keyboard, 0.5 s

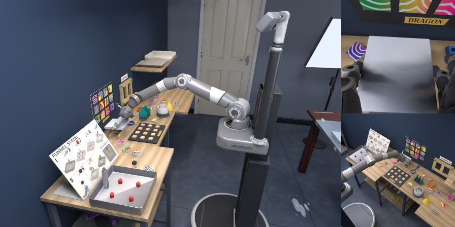R -407 850 1606, -59 80 13, 22 0 98, 141, tips 0 -84 177, 30 101 174, 0 81 179, -30 100 174. Base. Camera 951, 0 43 90, 100 -1 0

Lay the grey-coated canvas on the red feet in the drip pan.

> r5 x15
